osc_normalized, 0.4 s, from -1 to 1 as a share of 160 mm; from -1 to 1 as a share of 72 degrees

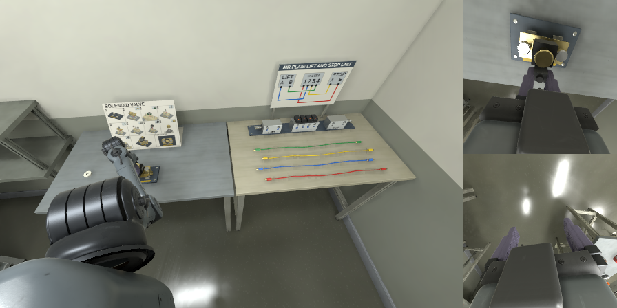R 330 -457 262, 0 0 -100, 0 -100 0, 94. L -73 741 109, 0 1 -100, 95 -32 0, 25. Base. Head 66 52. Camera 191 69 898, 25 57 -78, 91 -41 0

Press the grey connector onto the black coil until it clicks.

[0.000, 0.000, 0.000, 0.000, 0.000, 0.000, -1.00, 0.003, 0.000, -0.011, 0.000, 0.000, 0.000, 0.69, 0.000, 0.000, 0.000, 0.000, 0.000]
